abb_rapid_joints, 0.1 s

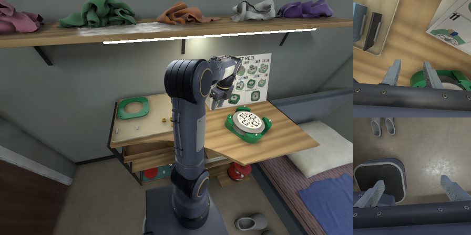R joints -12 -5 -24 109 -23 72 -5, 328 -348 842, 0 0 -100, 0 -100 0, 110. L joints 34 1 -7 88 -15 78 73, 303 513 875, 1 0 -100, 93 38 1, 43. Torso joints 295. Base. Head 78 47. Camera -13 78 1309, 14 67 -73, 98 -20 0
T_ROB_R: MoveAbsJ [-12.4,-4.8,-24.0,109.4,-22.7,72.3,-5.1], vmax, fine, tool0;
T_ROB_R: g_MoveTo 110.0;
T_ROB_L: MoveAbsJ [34.2,0.8,-6.6,88.1,-15.0,77.7,72.8], vmax, fine, tool0;
T_ROB_L: g_MoveTo 43.4;
Set_torso [295.2];
Set_base [0.0,0.0,0.0];
Set_head [78.5,47.0];

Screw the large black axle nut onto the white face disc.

T_ROB_L: MoveAbsJ [38.9,-0.8,-11.4,87.8,-13.2,77.6,61.5], vmax, fine, tool0;
Set_base [0.1,0.0,0.0];
Set_head [78.4,47.0];
